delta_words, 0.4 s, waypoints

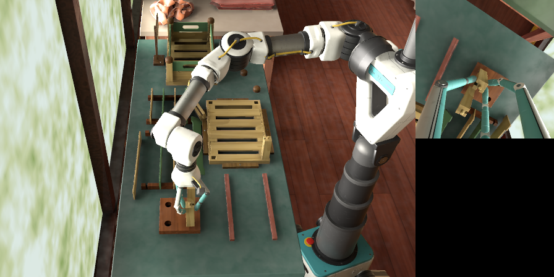R -39 1223 914, 0 100 1, -100 0 -4, 22, tips 0 -29 202, 10 7 199, -10 7 200. Base. Camera 1328, 2 71 71, 100 -2 0

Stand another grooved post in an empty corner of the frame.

R right 4 up 118 away 19 tipaway 0 close 15t500504499i499494498m502494498 B500500500
